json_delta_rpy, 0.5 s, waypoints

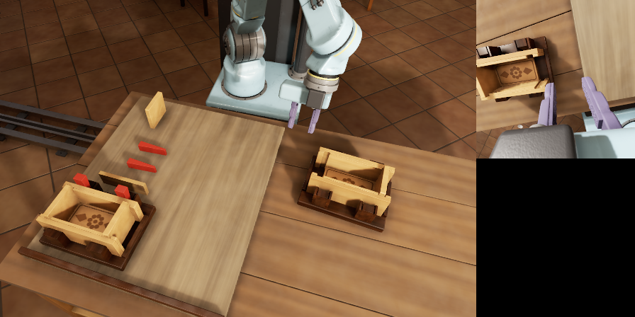R 458 246 169, 35 -3 -94, -10 -100 0, 34. Camera 987 227 689, -60 -16 -78, -26 97 0

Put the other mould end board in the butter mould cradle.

{"arm": {"position": {"x": -37.5, "y": -188.8, "z": -4.1}, "rotation": {"roll": -0.2, "pitch": 0.2, "yaw": 1.1}}}
